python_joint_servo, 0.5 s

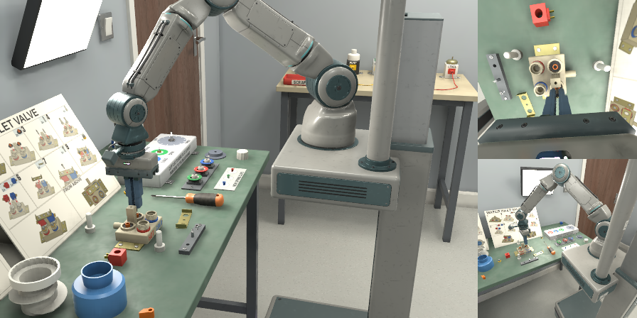R joints -25 47 25 96 -27 43 -29, 459 368 70, 0 0 -100, 100 5 0, 5. Torso joints 546. Base. Camera -77 1350 603, 26 -90 -36, -96 -28 0
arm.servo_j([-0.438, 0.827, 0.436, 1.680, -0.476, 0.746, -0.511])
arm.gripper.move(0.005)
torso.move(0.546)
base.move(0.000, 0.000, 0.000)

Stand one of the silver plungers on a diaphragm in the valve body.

arm.servo_j([-0.446, 0.850, 0.424, 1.679, -0.486, 0.724, -0.504])
arm.gripper.move(0.000)
